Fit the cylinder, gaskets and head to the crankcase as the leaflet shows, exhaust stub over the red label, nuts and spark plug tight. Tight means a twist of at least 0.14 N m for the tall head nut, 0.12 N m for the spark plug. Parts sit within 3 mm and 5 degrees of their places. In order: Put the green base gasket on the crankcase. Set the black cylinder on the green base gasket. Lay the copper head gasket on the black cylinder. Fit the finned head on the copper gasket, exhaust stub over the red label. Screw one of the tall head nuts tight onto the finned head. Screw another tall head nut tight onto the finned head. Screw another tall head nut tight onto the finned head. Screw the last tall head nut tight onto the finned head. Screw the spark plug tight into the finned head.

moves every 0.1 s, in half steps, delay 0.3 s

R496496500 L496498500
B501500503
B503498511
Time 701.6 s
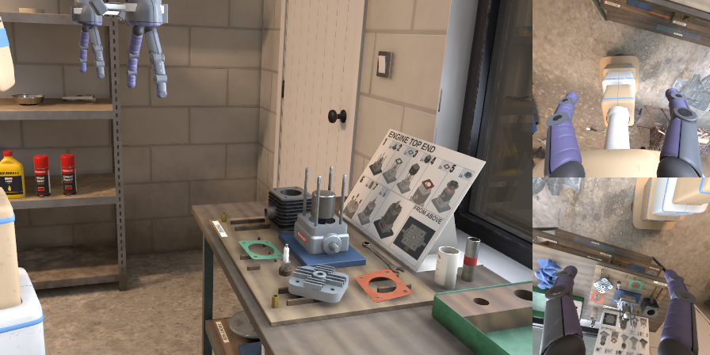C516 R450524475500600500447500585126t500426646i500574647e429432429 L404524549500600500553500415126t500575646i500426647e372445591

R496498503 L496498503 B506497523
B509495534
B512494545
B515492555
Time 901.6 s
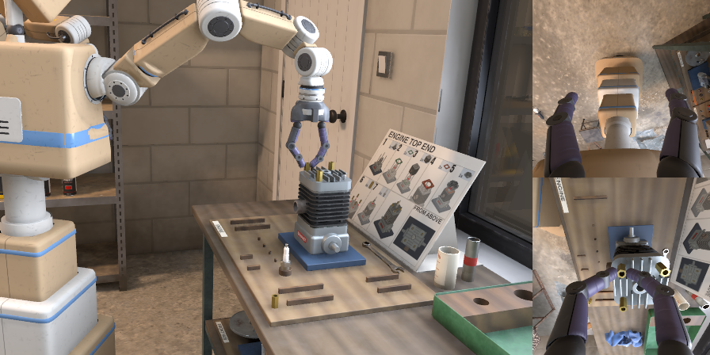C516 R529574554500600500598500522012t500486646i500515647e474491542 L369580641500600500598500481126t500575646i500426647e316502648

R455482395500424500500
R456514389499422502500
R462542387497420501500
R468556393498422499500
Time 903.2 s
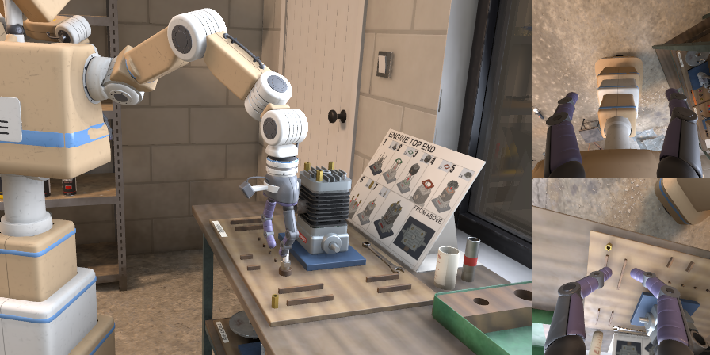C516 R510603485499600501448499585027t500478646i500521646e466505518 L369580641500600500598500481126t500575646i500426647e316502648

hold
hold
hold
hold
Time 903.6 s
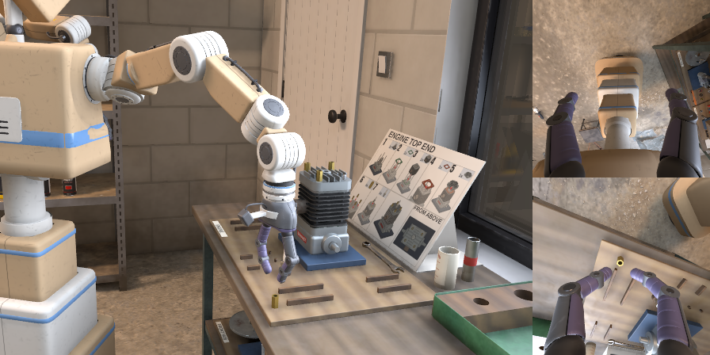C516 R509611478500600501442499581027t500478646i500521646e467513515 L369580641500600500598500481126t500575646i500426647e316502648

hold
R499498502
hold
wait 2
R498516499501514498500e499526490
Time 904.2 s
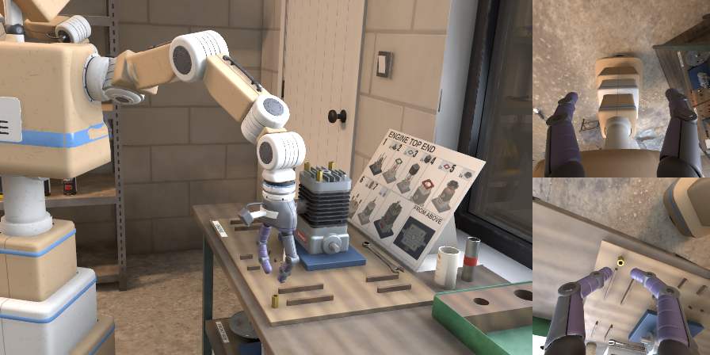C516 R509611479500600500442500581027t500478646i500521646e467513515 L369580641500600500598500481126t500575646i500426647e316502648

R499536502501528498500e499544486
R501548503500528500500e503554490
R499548502500520500500e507554495
R498542499498510499500e505552496
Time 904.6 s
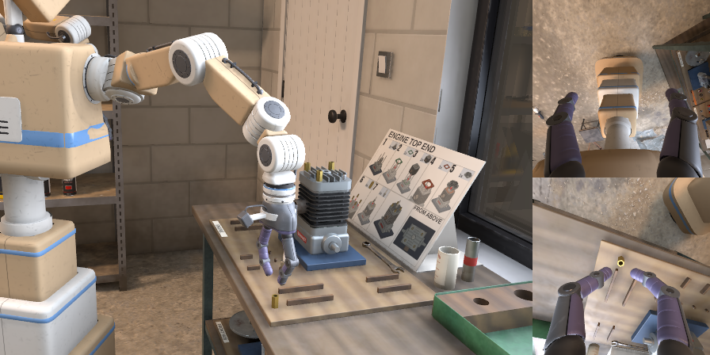C516 R509613479500600501447500585027t500478646i500521646e467514514 L368580641500600500598500481126t500575646i500426647e316502648

R497532501498504499500
R497516501
hold
hold
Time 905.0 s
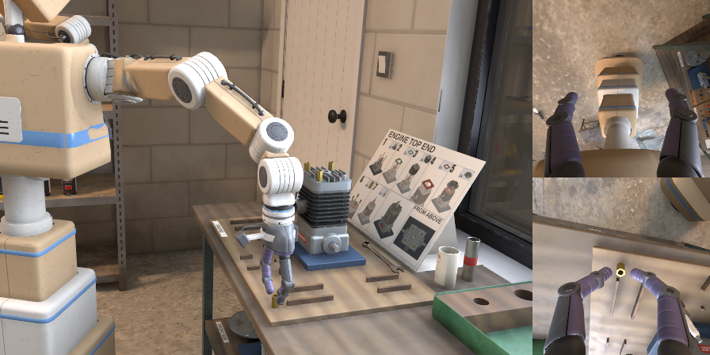C516 R510623479501600500458500591027t500478646i500521646e467524512 L369580641500600500598500481126t500575646i500426647e316502648

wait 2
Rt500504500i500496500
hold
Rt500504500i500496500
Rt500504500i500495500
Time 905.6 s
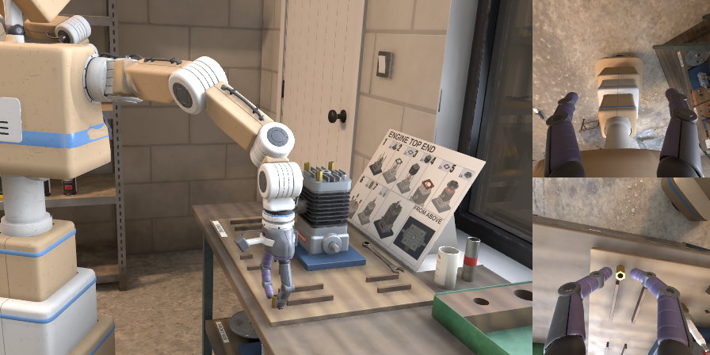C516 R510624479501600500458500591027t500478646i500521646e467527512 L369580641500600500598500481126t500575646i500426647e316502648

Rt500504500
Rt500504500i500495500
Rt500504500i500495500
Rt500504500i500495500
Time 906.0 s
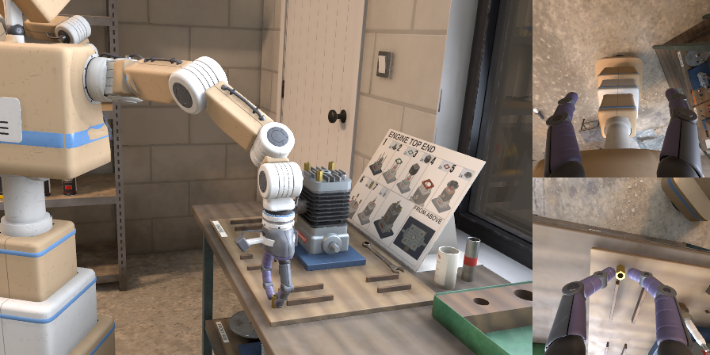C516 R510624479501600500458500591016t500484646i500516646e467527512 L369580641500600500598500481126t500575646i500426647e316502648

Rt500503499i500496498
Rt500507497i500489495
Rt500512494i500482491
Ri500482491
Rt500512495i500481492
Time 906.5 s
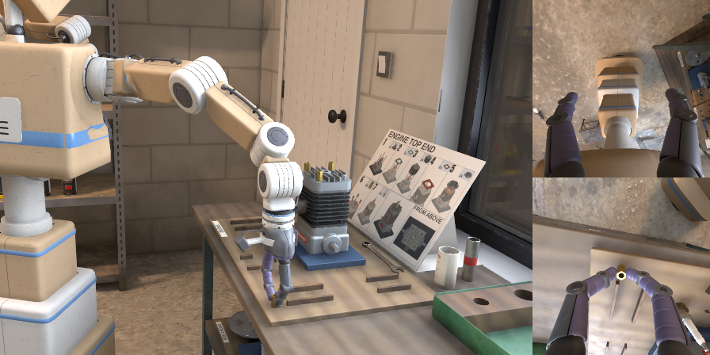C516 R510624479501600500458500591010t500487646i500513647e467527512 L369580641500600500598500481126t500575646i500426647e316502648

Rt500512495
hold
hold
R497472501500490500500
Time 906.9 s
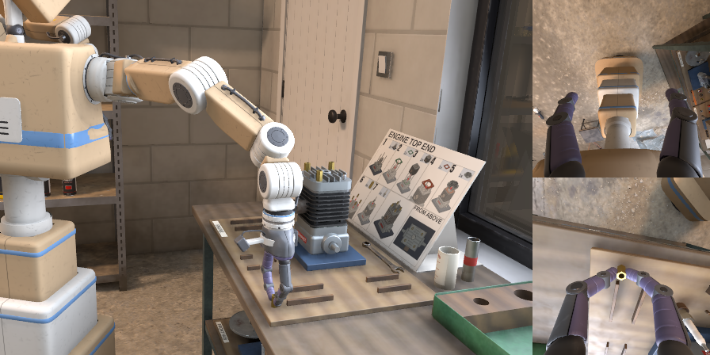C516 R510624479501600500458500591008t500488645i500512646e467527512 L369580641500600500598500481126t500575646i500426647e316502648

R497444501500476500500
R497412505500444500500
R500392512500412500500
R506380522500392500500
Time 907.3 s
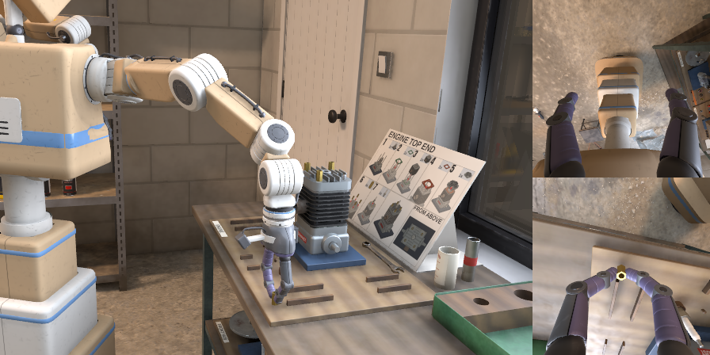C516 R510620479501600500451501587008t500488645i500512646e467522512 L369580641500600500598500481126t500575646i500426647e316502648

R511380529502386501500
R515380538502384501500
R517384544502386501500
R520386550503384499500
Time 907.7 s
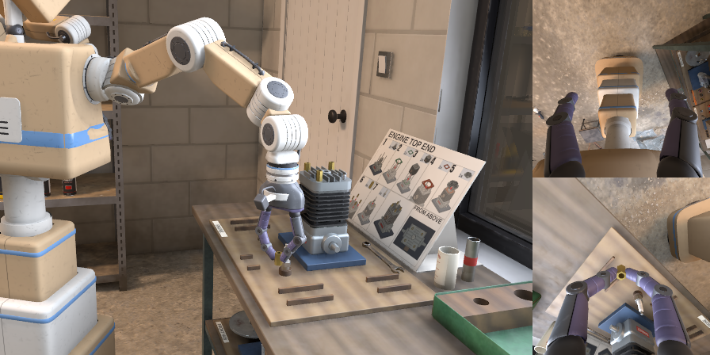C516 R511600482501600499411501545008t500488645i500512646e466507516 L368580641500600500598500481126t500575646i500426647e316502648

R523390554503384499500
R525394557503384499500
R528398561503386499500
R534404567501388498500
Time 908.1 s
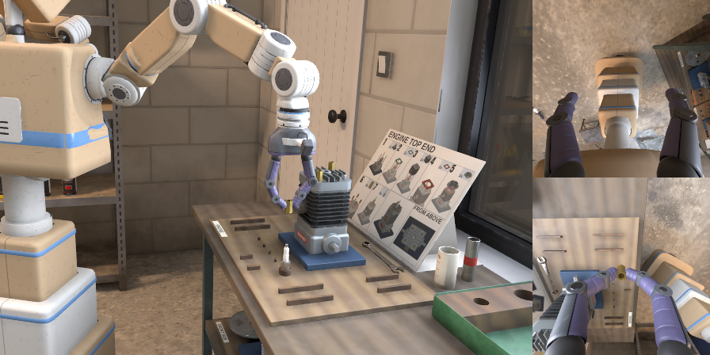C516 R516576492500600500406500465007t500488646i500512646e465491527 L369580641500600500598500481126t500575646i500426647e316502648

R540410572501386498500
R549424582502384501500
R556442588502382501500
R566472591503384499500
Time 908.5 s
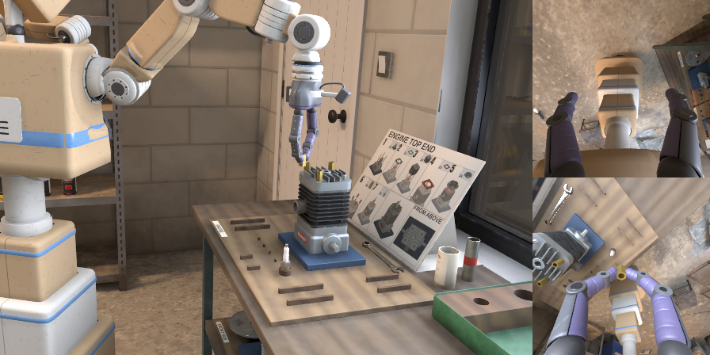C516 R523556505501600499461500408007t500488645i500512646e465483538 L369580641500600500598500481126t500575646i500426647e316502648

R571500591503386499500e552556513
R570528589503384499500
R566548584503384499500
R550572566503390499500
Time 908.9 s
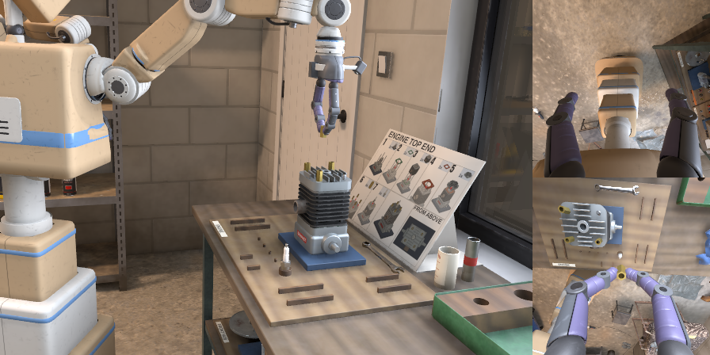C516 R535547523500600499541500409007t500488645i500512646e470486543 L369580641500600500598500481126t500575646i500426647e316502648

R534586546502398496500
R516578525502420496500
R502560508503446499500
R496532500503474499500
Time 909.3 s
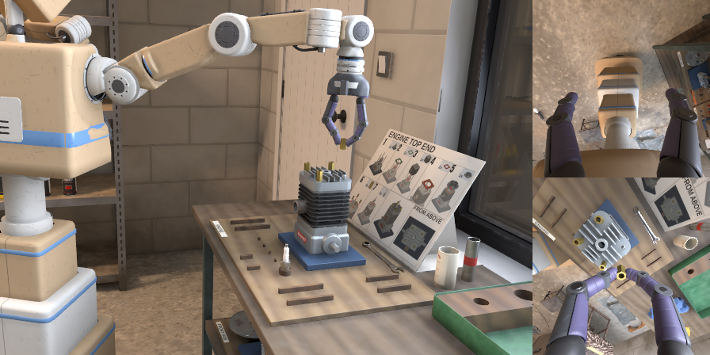C516 R548559539499600500594500466007t500488645i500512646e482502546 L369580641500600500598500481126t500575646i500426647e316502648

hold
hold
hold
hold
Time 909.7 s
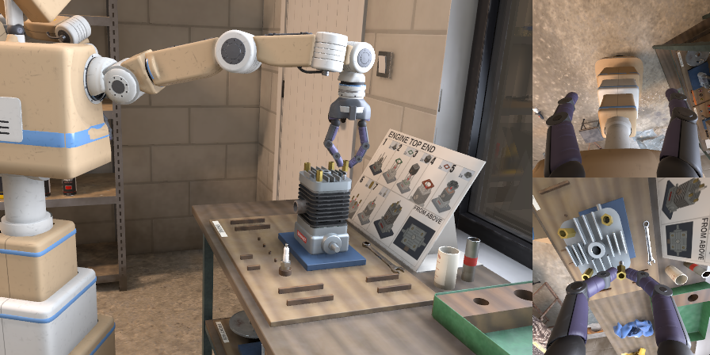C516 R550570541500600501600500500008t500488645i500512646e486511547 L369580641500600500598500481126t500575646i500426647e316502648

hold
R492496498
hold
hold
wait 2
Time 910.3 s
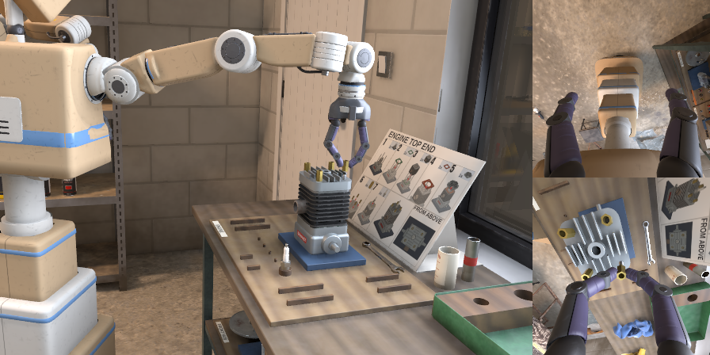C516 R550570541500600501600500499008t500488645i500512646e485510547 L369580641500600500598500481126t500575646i500426647e316502648

R496500498
R496504500
R494506499
R494508499
R494508499
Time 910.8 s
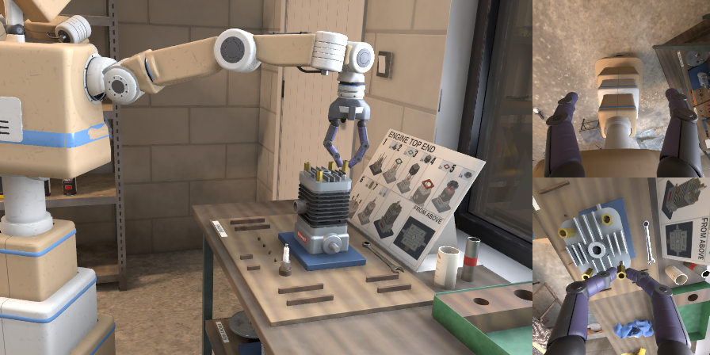C516 R550571541500600501600500499008t500488645i500512646e485511546 L369580641500600500598500481126t500575646i500426647e316502648

R496508500
R496508500
R495508497
hold
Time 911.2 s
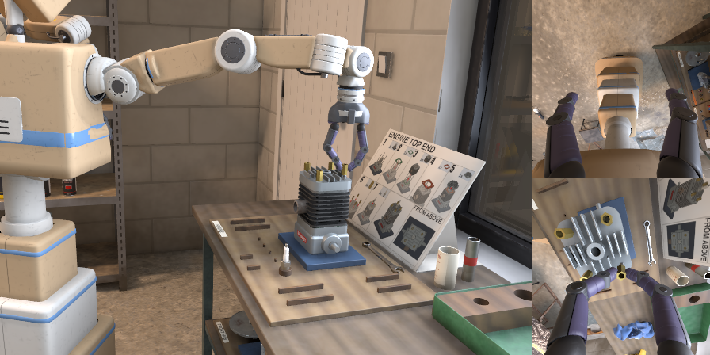C516 R550573541500600501600500499007t500488645i500512646e486511547 L369580641500600500598500481126t500575646i500426647e316502648

R494500499
R494496499
hold
hold
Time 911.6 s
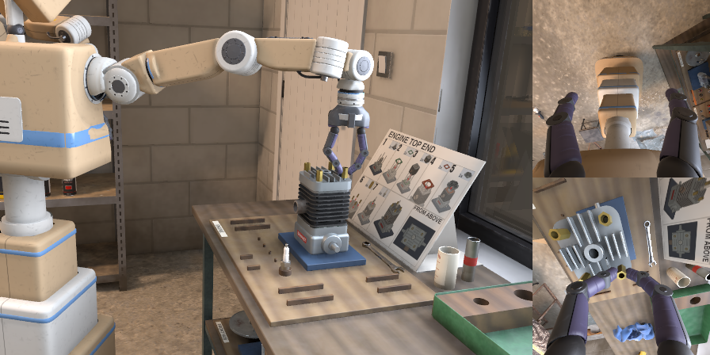C516 R550574541500600501600500499008t500488645i500512646e486512547 L369580641500600500598500481126t500575646i500426647e316502648

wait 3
R495496497499546502500
R495496497497594501500
R494496499497616501500
R494496499500618500500
R495496497500620500500
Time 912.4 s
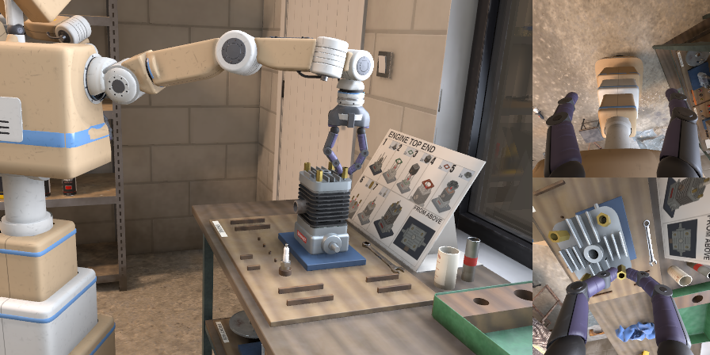C516 R550574541500600500598500478008t500488646i500512646e486510548 L369580641500600500598500481126t500575646i500426647e316502648

R495496497498618499500
R495496497498620499500
R495496497499622497500
R495496497501620498500
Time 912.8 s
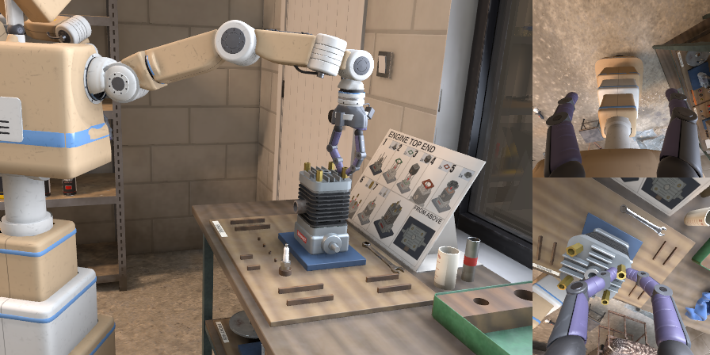C516 R550574541499600500550500414008t500488646i500512646e485505551 L369580641500600500598500481126t500575646i500426647e316502648

R495496497500618500500
R495496497500618500500
R495496497498622499500
R495496497498620499500
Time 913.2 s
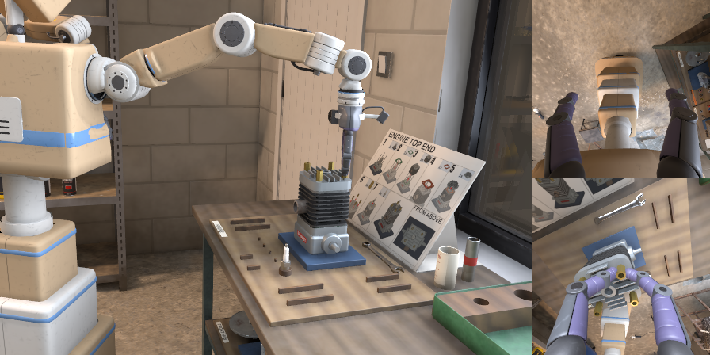C516 R550575541500600500478500403007t500488646i500512646e484502553 L369580641500600500598500481126t500575646i500426647e316502648

R495496497500620500500
R495498497500618500500
R495498497500618500500
R495496497498618499500
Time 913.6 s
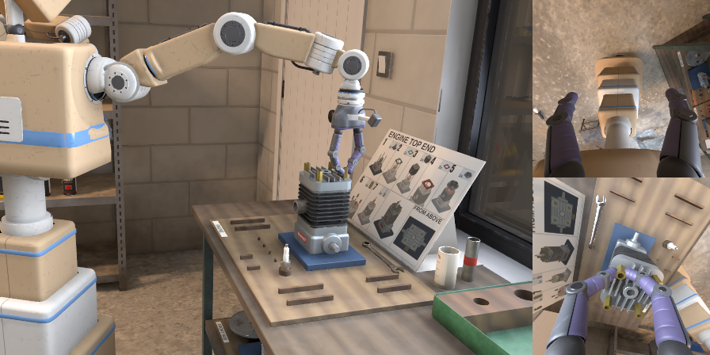C516 R550574541500600500412500452007t500487646i500511646e484501554 L369580641500600500598500481126t500575646i500426647e316502648

R495496497500620500500
R495498497500620500500
R495498497500620500500
R495496497499616502500
